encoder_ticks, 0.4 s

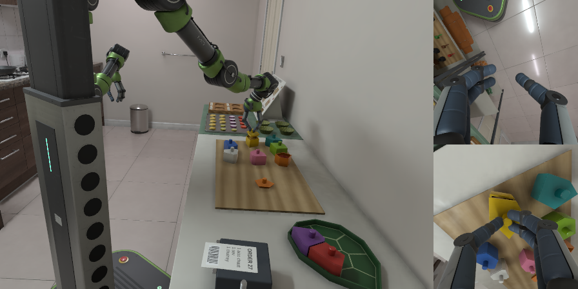R joints 4 44 43 31 -102 69, 683 -226 932, 0 -11 -99, 34 -94 10, 5, tips 0 -11 145, 12 11 146, -12 11 147. L joints 28 -6 128 -34 -107 -122, 348 414 1011, 2 -10 -99, -18 98 -10, 31, tips 0 25 146, 12 -24 146, -12 -24 146. Torso joints 725. Base. Camera -536 -914 1353, 75 56 -35, 61 -79 6
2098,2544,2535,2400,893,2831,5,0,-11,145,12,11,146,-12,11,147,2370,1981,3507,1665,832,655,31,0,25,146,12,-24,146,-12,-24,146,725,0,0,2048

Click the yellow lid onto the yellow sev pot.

2098,2565,2445,2395,953,2795,0,0,-6,143,12,7,144,-12,5,145,2370,1981,3506,1665,831,655,31,0,25,145,12,-24,146,-12,-24,146,725,0,0,2048
